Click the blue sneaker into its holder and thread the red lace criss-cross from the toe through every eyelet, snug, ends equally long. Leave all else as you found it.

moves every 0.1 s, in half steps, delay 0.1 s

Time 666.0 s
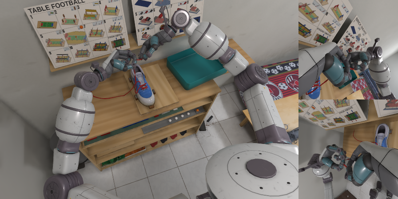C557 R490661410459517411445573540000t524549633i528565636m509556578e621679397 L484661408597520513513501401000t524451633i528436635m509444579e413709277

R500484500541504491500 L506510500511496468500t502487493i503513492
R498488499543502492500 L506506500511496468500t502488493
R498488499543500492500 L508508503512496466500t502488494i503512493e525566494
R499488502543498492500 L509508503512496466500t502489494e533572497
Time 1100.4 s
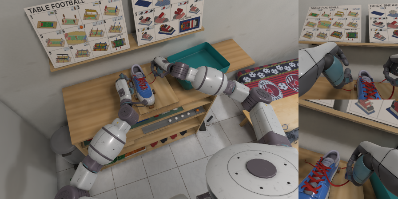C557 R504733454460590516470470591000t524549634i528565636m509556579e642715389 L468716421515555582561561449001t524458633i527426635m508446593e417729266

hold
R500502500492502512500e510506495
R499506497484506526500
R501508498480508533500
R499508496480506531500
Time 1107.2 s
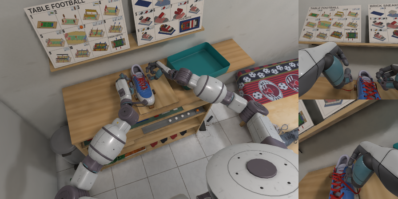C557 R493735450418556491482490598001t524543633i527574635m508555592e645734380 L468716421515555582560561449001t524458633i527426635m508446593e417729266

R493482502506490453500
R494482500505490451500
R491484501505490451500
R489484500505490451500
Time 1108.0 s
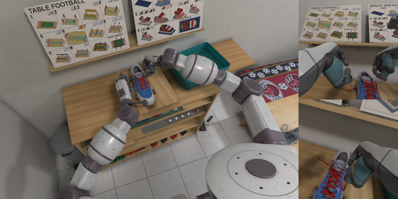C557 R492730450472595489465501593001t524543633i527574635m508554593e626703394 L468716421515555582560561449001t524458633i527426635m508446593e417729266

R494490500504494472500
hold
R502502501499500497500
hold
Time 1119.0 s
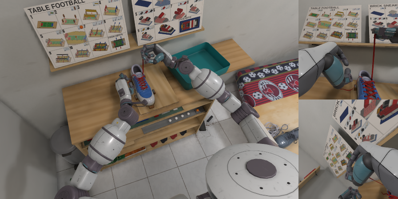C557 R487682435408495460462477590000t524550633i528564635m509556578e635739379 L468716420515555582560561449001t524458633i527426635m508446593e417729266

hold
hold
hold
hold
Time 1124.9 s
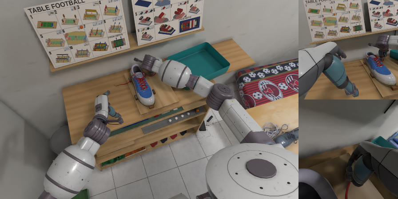C557 R507760479497600508555495583000t524547632i528568635m509556585e591708390 L452710378524582552544538419083t521513651i521373653m508446593e403691223

Rm500499506
Ri500501500
hold
hold
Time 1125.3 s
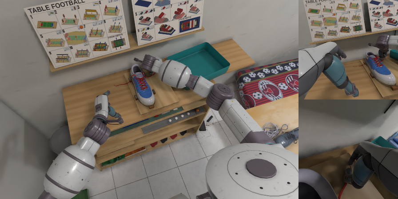C557 R507760479497600508555495583004t524541633i527575635m509555592e591708390 L452710378524582552544538419083t521513651i521373653m508446593e403691223

Rt500501500m500500501
hold
hold
R501492498t500497500i499503500
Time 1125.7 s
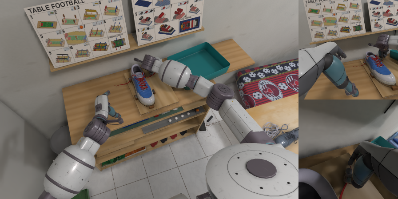C557 R507760479497600508555495583003t524542633i527575635m509555593e591708390 L452710378524582552544538419083t521513651i521373653m508446593e403691223

R504470495500498500500
R511450487502490501500e540480514
R523438472508478503500t500495500i499504500
R539436457511468506500t500493500i499507500
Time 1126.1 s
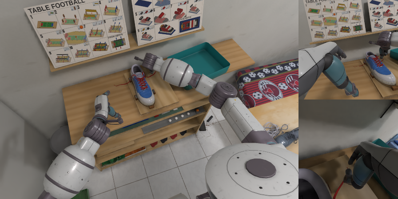C557 R508753477496599509551494586007t524539633i526578635m509555593e595706391 L451710378524582552544538419083t521513651i521373653m508446593e403691223

R550434444514460507500t500490500i499510500
R553434436516454508500t500490500i499511500e656498505
R552438432518452509500t499489504i498511504e654492496
R552440432516456510500t500499500i500500499e643492487
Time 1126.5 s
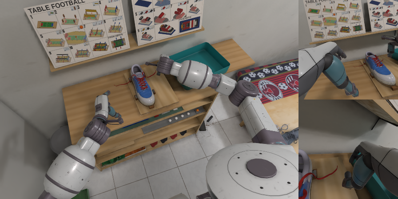C557 R517739466487597519525484596024t524528633i525590636m509555593e623706394 L452710378524582552544538419083t521513651i521373653m508446593e403691223

R550444431511464510500t500499499i500500499e621492482
R550450433507472511500t500497501i499502501e610492478
R548454432507476511500t497492509i498505507e601492474
R546456431507476511500t497490514i497510514e593492472
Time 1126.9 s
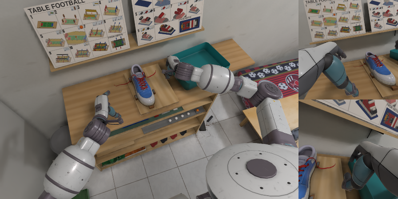C557 R527727452475594524503476597030t524524635i524593637m509555593e649704390 L452710378524582552544538419083t521513651i521373653m508446593e403691223

R544458431507476511500t498491515i498506515e594490468
R545458433507478511500t501491510i499510510e589486466
R545456433507478511500t502489506i500511505e586484463
R545458433505478510500t502488502i500513501e587482459
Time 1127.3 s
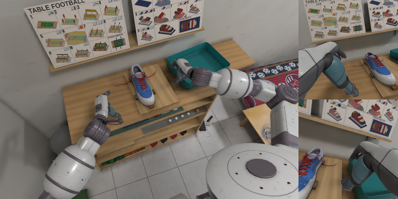C557 R536718438465590525489470595048t522511652i521605654m509555593e668702384 L452710378524582552544538419083t521513651i521373653m508446593e403691223

R546458431505478510500t502488501i500512501e586480455
R546458431507478511500t502488500i500511500e586478450
R545458433507478511500t498489499i500508500e583476447
R539466444506480508500t497489498i500509498e571478451
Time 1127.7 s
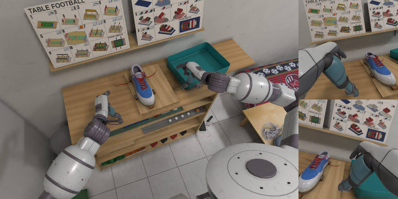C557 R545709424455586524477463590072t524496654i521621655m509555593e686698375 L452710378524582552544538419083t521513651i521373653m508446593e403691223

R522480468502488505500t498492498i501507498e545484469
hold
hold
Ri500501500
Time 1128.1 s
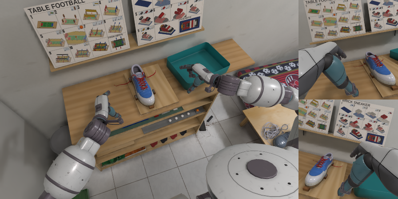C557 R548705417451584522472461588085t522486652i522629653m509555593e695695368 L452710378524582552544538419083t521513651i521373653m508446593e403691223

hold
R500498500
R502498501
hold
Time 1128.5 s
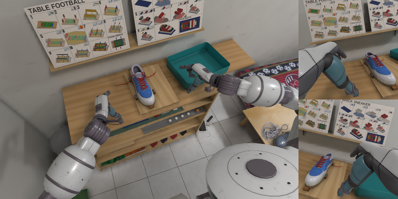C557 R548705418451584522472461588086t522486652i522630653m509555593e695695369 L452710378524582552544538419083t521513651i521373653m508446593e403691223

hold
hold
hold
hold
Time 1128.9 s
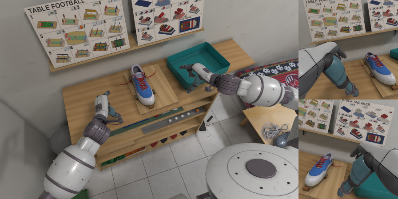C557 R549705418451584522472461588086t522486652i522630653m509555593e695695368 L452710378524582552544538419083t521513651i521373653m508446593e403691223

hold
hold
hold
hold
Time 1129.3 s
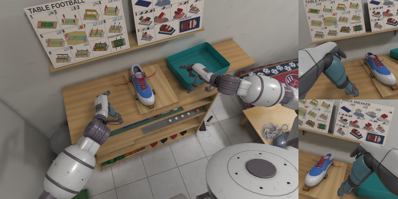C557 R549705418451584522472461588086t522486652i522630653m509555593e695695368 L452710378524582552544538419083t521513651i521373653m508446593e403691223

hold
hold
hold
hold
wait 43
done
